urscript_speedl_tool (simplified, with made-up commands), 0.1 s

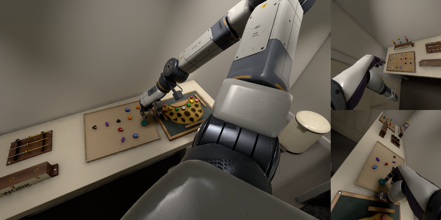R -60 503 455, 0 100 0, -98 0 -20, 21, tips 15 21 124, 15 72 125, 6 44 74, -9 40 66, -21 39 59. L -579 190 -38, 0 100 0, 86 0 -51, 96, tips 15 12 123, 21 -106 124, 4 -106 125, -13 -107 122, -28 -104 102. Head -59 46. Camera 567, 0 72 70, 100 0 0

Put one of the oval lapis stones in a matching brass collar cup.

right: speedl(in_tool([0.041, 0.079, 0.002, -0.01, 0.04, -1.06]), a=5)
right: rq_move(199)
right: set_thumb([0.000, 0.000, 0.000])
right: set_index([0.000, 0.000, 0.000])
right: set_middle([0.000, 0.000, 0.000])
right: set_ring([0.000, 0.000, 0.000])
right: set_little([0.000, 0.000, 0.000])
left: speedl(in_tool([0.000, 0.000, 0.000, 0.00, 0.00, 0.00]), a=5)
left: rq_move(0)
left: set_thumb([0.000, 0.000, 0.000])
left: set_index([0.000, 0.000, 0.000])
left: set_middle([0.000, 0.000, 0.000])
left: set_ring([0.000, 0.000, 0.000])
left: set_little([0.000, 0.000, 0.000])
set_head([0.00, 0.00])
